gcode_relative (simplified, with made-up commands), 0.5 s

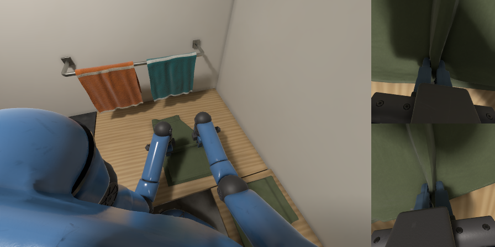R 524 142 657, 0 0 -100, 74 67 0, 12. L 397 281 657, 0 0 -100, -74 -67 0, 12. Base. Head 25 52. Camera 97 31 1406, 56 26 -79, 42 -91 0

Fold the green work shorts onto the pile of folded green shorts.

T1 G91 G1 X0.1 Y0.3 Z-0.8 A0.1 B-0.2 C0.0 S5.1
T2 G91 G1 X0.9 Y-0.4 Z0.1 A-0.2 B0.2 C0.0 S4.9
